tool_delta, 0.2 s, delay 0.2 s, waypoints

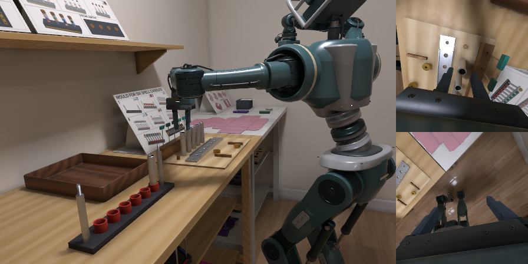R 439 34 1448, 0 100 0, 80 0 60, 110. L -78 246 1165, 0 100 -1, -92 0 40, 41. Base. Camera 377, -1 23 97, 100 5 0

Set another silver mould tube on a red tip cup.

R500500500 L499500505500499501500 B500500500
